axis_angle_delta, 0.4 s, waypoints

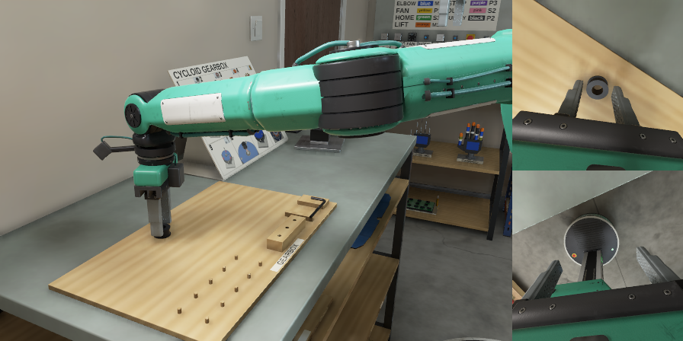R 347 -137 377, 0 1 -100, 0 -100 -1, 110. L 583 647 33, -1 0 -100, 54 -84 -1, 43. Base. Camera -23 1126 403, 59 -74 -33, -78 -62 0

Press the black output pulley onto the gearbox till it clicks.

right position: 0.0 0.0 0.0; rotation: -1.00 -0.02 0.01 0.6
left position: 0.0 0.0 -0.8; rotation: -0.19 -0.96 -0.21 0.1
base: 0.0 -0.1 0.0
